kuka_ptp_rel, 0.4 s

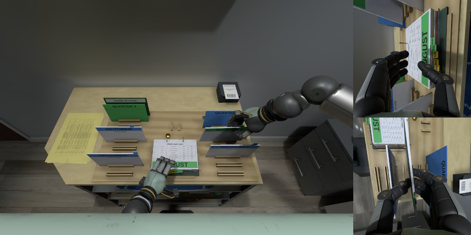R joints 45 65 -55 116 -67 -10 126, 479 -242 205, 20 37 -91, 98 0 22, 0, tips 0 -8 144, 23 7 146, 0 7 146, -23 7 146. L joints -15 36 -64 120 41 -23 13, 356 36 112, 80 -37 -48, -48 10 -87, 20, tips 0 22 145, 23 -16 147, 0 -16 147, -23 -16 146. Torso joints 898. Base. Head 0 55. Camera 124 -3 794, 57 0 -82, 0 -100 0

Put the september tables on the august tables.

R: PTP_REL {A1 -8.20, A2 3.30, A3 1.60, A4 7.20, A5 18.68, A6 -3.40, A7 -11.02}
R: GRIP(0.4)
L: PTP_REL {A1 12.41, A2 17.51, A3 7.45, A4 5.92, A5 -28.27, A6 0.69, A7 35.65}
L: GRIP(17.3)
L: SET_thumb({thumb_x 0.0, thumb_y -1.1, thumb_z 0.0})
